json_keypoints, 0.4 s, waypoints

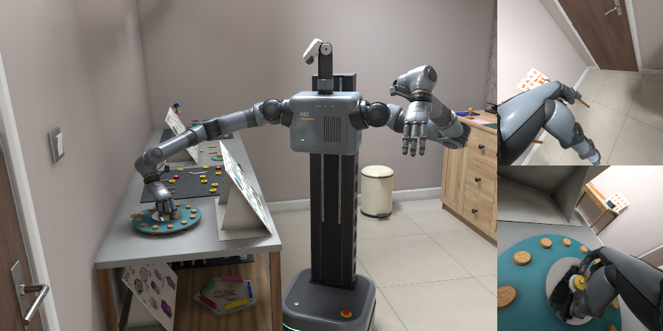R 545 -516 34, 1 -1 -100, 50 87 0, 18, tips 17 22 108, 26 70 109, 6 44 74, -13 40 66. L 477 374 349, 0 0 -100, -100 0 0, 96, tips 17 13 122, 29 -106 123, 6 -107 125, -18 -107 121. Base. Camera 1896 460 736, -87 -39 -30, -39 92 -5
{"right": {"points": [543.5, -514.8, 154.0, 535.7, -532.0, 34.0, 554.7, -499.1, 34.0], "thumb": [16.8, 22.4, 107.7], "index": [26.1, 70.0, 108.6], "middle": [5.6, 43.8, 74.4], "ring": [-13.1, 40.4, 66.4]}, "left": {"points": [477.2, 373.8, 469.4, 419.2, 373.9, 349.4, 535.2, 373.9, 349.4], "thumb": [16.8, 12.6, 122.0], "index": [29.1, -106.0, 123.5], "middle": [5.6, -106.9, 124.6], "ring": [-18.0, -107.0, 121.0]}, "base": [0.0, 0.0, 0.000]}

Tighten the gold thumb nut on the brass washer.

{"right": {"points": [543.6, -513.7, 153.4, 535.6, -531.8, 33.6, 552.5, -498.0, 33.3], "thumb": [16.9, 22.8, 107.5], "index": [25.7, 69.5, 108.7], "middle": [5.6, 43.8, 74.5], "ring": [-13.2, 40.4, 66.5]}, "left": {"points": [476.7, 374.4, 469.4, 418.7, 374.4, 349.4, 534.7, 374.4, 349.3]}, "base": [-0.1, 0.0, 0.000]}
